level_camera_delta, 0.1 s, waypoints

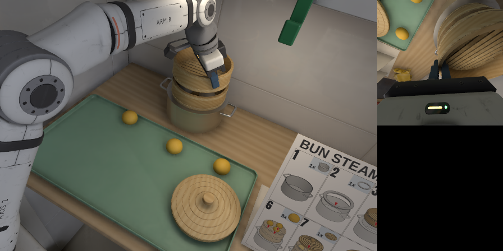R 129 428 592, 37 92 12, -31 0 95, 6. Camera 1432, 9 72 69, 99 -13 0

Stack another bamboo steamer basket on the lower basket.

R501511499500500500494
